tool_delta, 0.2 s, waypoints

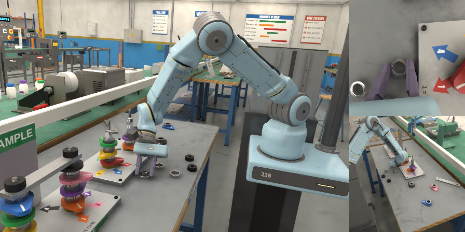R -81 386 720, -8 77 -64, -99 0 12, 32. Camera 404, 2 27 96, 100 -6 0

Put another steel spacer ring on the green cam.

R516502482503500497490
